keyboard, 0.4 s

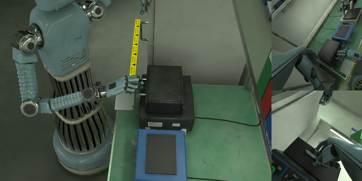R -11 1153 1042, 76 64 9, 64 -77 8, 10, tips 16 78 126, 26 107 128, 7 103 128, -9 63 72, -21 60 63. L -36 784 1226, -37 91 20, -79 -42 44, 108, tips 16 -23 126, 25 -155 127, 6 -155 127, -11 -156 122, -28 -156 103. Camera 2115, -2 75 66, 100 2 0

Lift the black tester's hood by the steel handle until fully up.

R> x10 thumb 2 18 -7 index -2 -11 -2 middle 0 -10 -3 ring 0 0 -4 little 0 0 -4
